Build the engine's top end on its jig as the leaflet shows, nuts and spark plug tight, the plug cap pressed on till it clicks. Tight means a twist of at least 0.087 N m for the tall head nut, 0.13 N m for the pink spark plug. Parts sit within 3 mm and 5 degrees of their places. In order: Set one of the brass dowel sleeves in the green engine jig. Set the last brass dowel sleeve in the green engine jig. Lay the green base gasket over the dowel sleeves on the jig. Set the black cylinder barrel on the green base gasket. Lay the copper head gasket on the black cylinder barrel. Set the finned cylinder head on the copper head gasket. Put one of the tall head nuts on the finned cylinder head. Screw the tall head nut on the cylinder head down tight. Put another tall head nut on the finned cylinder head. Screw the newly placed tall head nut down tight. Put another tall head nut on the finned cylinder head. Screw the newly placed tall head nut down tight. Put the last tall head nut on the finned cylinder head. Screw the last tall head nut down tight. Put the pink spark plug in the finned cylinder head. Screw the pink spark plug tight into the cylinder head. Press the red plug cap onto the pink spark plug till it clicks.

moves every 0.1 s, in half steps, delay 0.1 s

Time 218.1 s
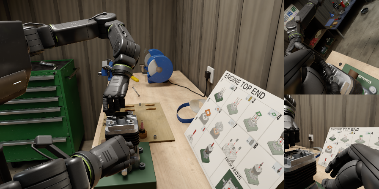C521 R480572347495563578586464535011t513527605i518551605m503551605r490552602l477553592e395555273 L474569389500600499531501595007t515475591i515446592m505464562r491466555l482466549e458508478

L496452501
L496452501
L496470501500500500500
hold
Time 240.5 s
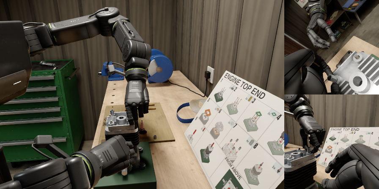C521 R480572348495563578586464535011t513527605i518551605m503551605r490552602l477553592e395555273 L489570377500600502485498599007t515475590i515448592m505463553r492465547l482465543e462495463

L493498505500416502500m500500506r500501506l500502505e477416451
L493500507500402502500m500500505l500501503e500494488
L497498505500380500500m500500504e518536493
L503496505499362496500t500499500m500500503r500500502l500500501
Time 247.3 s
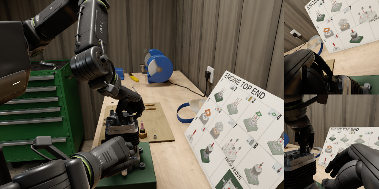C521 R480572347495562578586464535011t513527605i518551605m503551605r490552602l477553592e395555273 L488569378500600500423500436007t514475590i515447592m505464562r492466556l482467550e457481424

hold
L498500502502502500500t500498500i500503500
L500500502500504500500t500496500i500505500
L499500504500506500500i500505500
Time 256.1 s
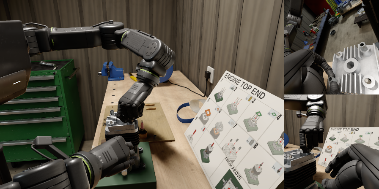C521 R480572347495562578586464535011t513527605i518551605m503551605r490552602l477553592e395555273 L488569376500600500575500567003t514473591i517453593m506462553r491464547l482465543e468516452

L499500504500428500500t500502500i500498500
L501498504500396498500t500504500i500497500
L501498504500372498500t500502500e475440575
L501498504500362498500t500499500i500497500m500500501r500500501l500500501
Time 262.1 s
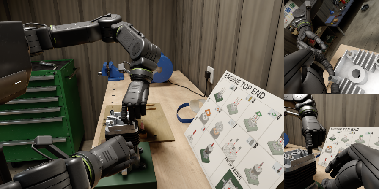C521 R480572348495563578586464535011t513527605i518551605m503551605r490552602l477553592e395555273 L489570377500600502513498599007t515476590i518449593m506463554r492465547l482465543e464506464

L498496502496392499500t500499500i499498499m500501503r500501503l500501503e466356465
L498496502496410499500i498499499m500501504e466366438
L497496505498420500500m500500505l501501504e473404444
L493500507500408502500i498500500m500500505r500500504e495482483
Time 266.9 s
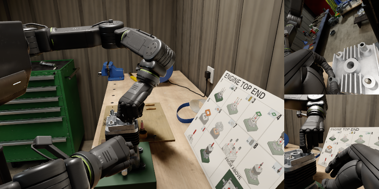C521 R480572347495562578586464535011t513527605i518551605m503551605r490552602l477553592e395555273 L488569376499600500575500566002t515473590i516453593m506462553r492464547l482465543e468515451

L500498502500450498500t500502500i500498500
L502500502500414498500t500502500i500498500e487478563
L501498504500384500500t500504500i500497500e479454575
L501498504498368500500t500502500i500497500
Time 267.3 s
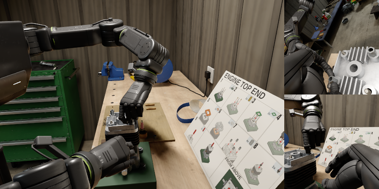C521 R480572347495562578586464535011t513527605i518551605m503551605r490552602l477553592e395555273 L489570376500600502543498590006t515475590i516450593m506462553r492465547l482465543e466512459

L499496506498364500500t501500500e468388536
L497496504496380499500t500498500i499497499m500501503r500500501l500500501
L498496502496398499500m500500505r500501503l500501502
L495496503498416500500m500500505l500501505e466376434
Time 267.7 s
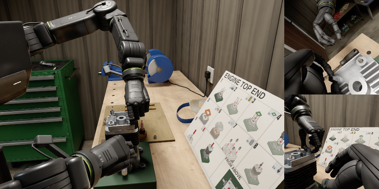C521 R480572348495563578586464535011t513527605i518551605m503551605r490552602l477553592e395555273 L489570377500600501473499596007t515475590i516447592m506463556r492465548l482466544e461492461

L495498505500418500500m500500505r500501505l500501504e482432458
L495498507500400500500m499501504e505508493
L499498506498378498500r500500503l500500501
L503496505497360495500r500500502l500500501
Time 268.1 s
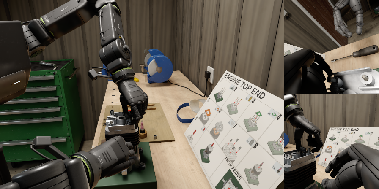C521 R480572347495562578586464535011t513527605i518551605m503551605r490552602l477553592e395555273 L488570378498600502428497569007t515474590i515446592m505464561r492466553l482467548e460487457

L503494505499354496500m500500501r500500502l500500501e518512420
L498496502501354496500l500500501e510496390
L494498501502354498500l501501502e499486371
L491498502502354498500e480470353
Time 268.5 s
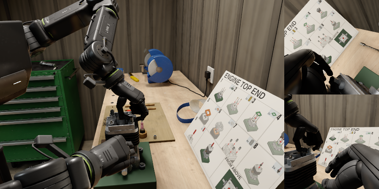C521 R480572347495563578586464535011t513527605i518551605m503551605r490552602l477553592e395555273 L489569378499600499400499493007t514475590i515446592m505464562r492466555l482467549e462487443

L493498503502364498500i499501500e464462354
L493496503502404498500t500499500e465468391
L496496501502448498500
L495498503
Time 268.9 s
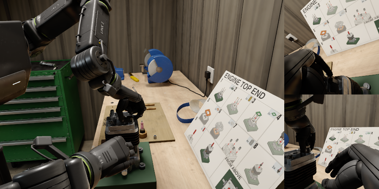C521 R480572347495562578586464535011t513527605i518551605m503551605r490552602l477553592e395555273 L488569378500600500422500437007t514474590i515447592m505464562r492466555l482468550e457482424

hold
hold
Lt500501500i500501500
L498498502500502500500i501505500
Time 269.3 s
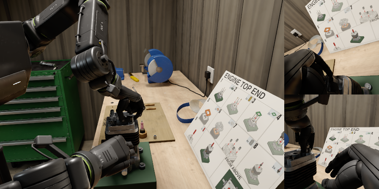C521 R480572347495563578586464535011t513527605i518551605m503551605r490552602l477553592e395555273 L488569378500600500424500436007t514475590i515447592m505464562r492466555l482468550e457482423

L497498504500504500500
L497498504500506500500i501506500
L497498504500510500500i500506500
L499500504500526500500i500506499
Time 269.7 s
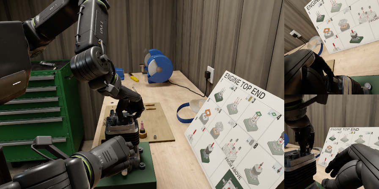C521 R480572347495562578586464535011t513527605i518551605m503551605r490552602l477553592e395555273 L488569378500600500422500438004t514475590i516453593m505464562r492466555l482468550e457481424

L500500502500546500500t500498499i500502498
L500500502500582502500t501495498i501503496m500500499r500500499l500499499e517504569
L500498502500612502500t501492497i502506496m500500497r500500497l500500498e527522609
L500498500498634502500l501500498
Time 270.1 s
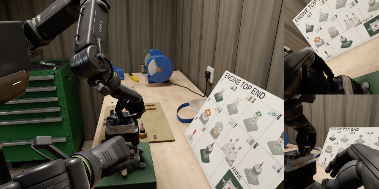C521 R480572347495562578586463535011t513527605i518551605m503551605r490552602l477553592e395555273 L488569378499600501404499472002t515473590i516454591m505464561r492466554l482467549e459481433

L500498500498642500500t501493497i501508496m500500497l501500498e519540640
L498498500498646500500t501492497m500500497r500500498l501500498
L496498499498642500500i500509495r500500498l500500498e503546617
L496498501498630500500m500500497r500500498l500500498
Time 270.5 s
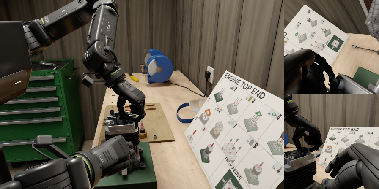C521 R480572347495563578587464535011t513527605i518551605m503551605r490552602l477553592e395555273 L489569377499600502414498551001t515472590i516454592m505464557r492466551l483467547e461487454

L496500501496612501500
L498498502496600499500i502509495m500500498r500500498l500500498e502526533
L498498500496596499500
L498498500496596499500m500499498r500499498l500499498
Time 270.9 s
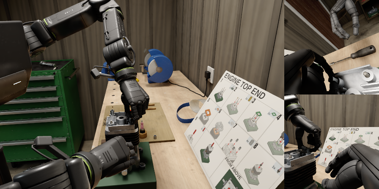C521 R480572347495562578586464535011t513527605i518551605m503551605r490552602l477553592e395555273 L489569377500600502460498592000t514472590i519454592m505464555r492467549l482467544e460492462

L496498501498602502500i498510494
L496498501498614502500e525612497
L494500501498630502500
L493500503498640502500t502494497m500499499r499499499l500499500e527576428
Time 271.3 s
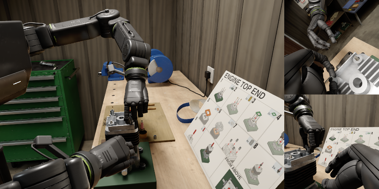C521 R480572347495563578586464535011t513527605i518551605m503551605r490552602l477553592e395555273 L488569376500600502522498598001t514472590i519454593m505463553r492466548l482466543e464509464

L493498503498638502500e526550401
L493498503498600502500
L495498503498556502500
hold
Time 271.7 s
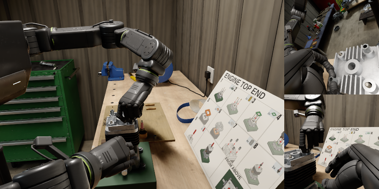C521 R480572347495562578586464535011t513527605i518551605m503551605r490552602l477553592e395555273 L488569376500600500575500566001t514472590i518454593m505462552r491465547l482465543e468516452

hold
Lt503493497r500499499
hold
L497498504500500500500
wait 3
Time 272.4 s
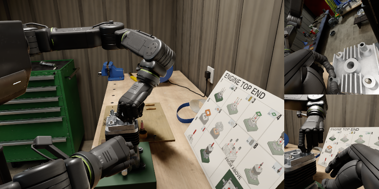C521 R480572347495562578586464535011t513527605i518551605m503551605r490552602l477553592e395555273 L488569376499600499577501564001t515472590i518455592m505462552r491464547l482465543e468516451

L497498504500500500500
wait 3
L497498504500496498500t503495498i499507495
L499498506500490498500t501498500i500502499
L499498506502472498500t500501500i500499500
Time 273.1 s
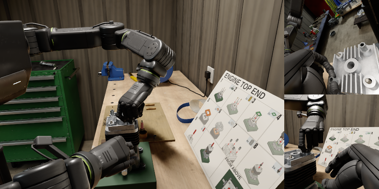C521 R480572347495562578586464535011t513527605i518551605m503551605r490552602l477553592e395555273 L488569376499600500576501565002t515473590i518455592m505462552r491464547l482465543e468516451

L499500506502448498500t500501500i501499500
L501500506502414498500t500502500i500498500e484476568
L501498506500384498500t500503500i500498500
L503498505498368498500t500504500i500494500m500501502r500501501l500500501e474428570
